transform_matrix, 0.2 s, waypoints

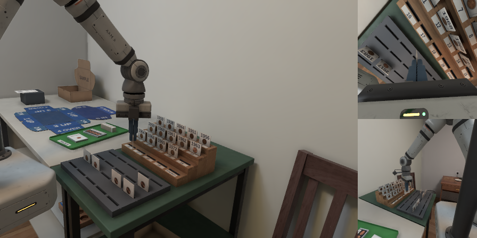R 196 456 933, 0 0 -100, 72 69 0, 1. Base. Camera 733 -133 1238, -50 82 -28, 84 54 8
matrix: -0.689 0.725 0.001 0.196 0.725 0.689 -0.004 0.456 -0.003 -0.002 -1.000 0.933; gripper: 0.001
base: 0.000 0.000 0.000

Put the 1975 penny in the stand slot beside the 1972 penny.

matrix: 0.124 0.992 0.001 0.257 0.992 -0.124 -0.003 0.477 -0.003 0.002 -1.000 0.933; gripper: 0.000
base: 0.000 0.000 0.001
